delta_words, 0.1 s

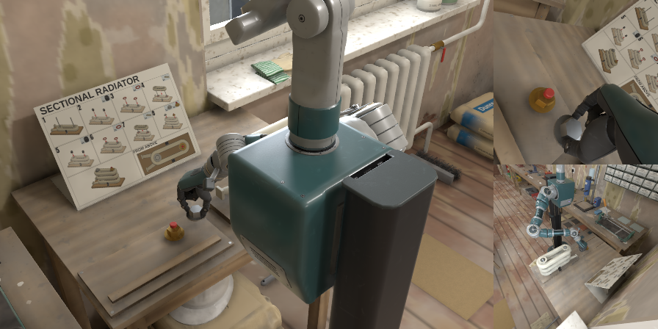R -147 900 1039, 0 100 1, -94 -1 34, 17, tips 15 23 124, 16 67 126, 6 44 69, -10 40 60, -21 40 55. Base. Camera 941, -1 59 81, 100 1 0

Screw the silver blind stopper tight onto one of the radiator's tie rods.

R right 17 up 42 away 12 ccw 2 close 15t501514497i502486496m500500498r500500498l500500498 B500500500
